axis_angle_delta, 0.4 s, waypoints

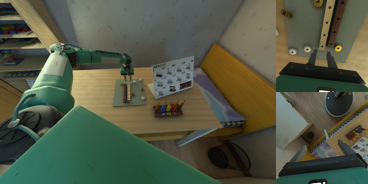R 375 -418 463, 0 0 -100, 0 100 0, 110. L 643 403 59, 0 1 -100, -51 86 1, 34. Base. Head 27 51. Camera 122 34 655, 56 29 -78, 45 -89 0

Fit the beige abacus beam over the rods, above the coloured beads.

right position: 0.0 0.0 0.0; rotation: -0.21 -0.97 -0.07 0.1
left position: 0.1 -0.2 -3.6; rotation: 0.01 0.26 0.96 0.5
base: 0.0 0.0 0.0
head: -0.2 0.0
